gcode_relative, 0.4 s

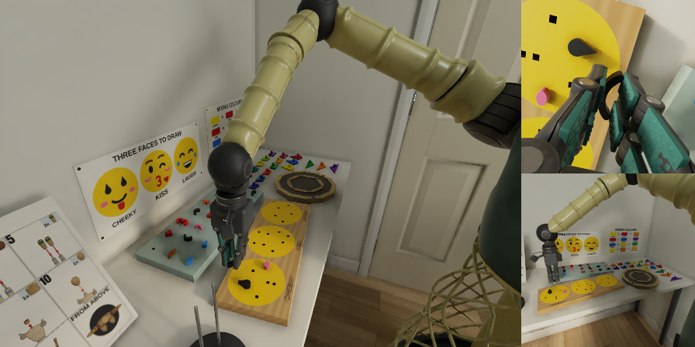R 737 -176 83, 1 0 -100, 88 -47 1, 15. Base. Camera 751 277 510, -15 -89 -43, -99 16 0

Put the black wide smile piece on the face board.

G91 G1 X-57.0 Y31.5 Z-10.1 A0.1 B0.0 C1.8 S8.1
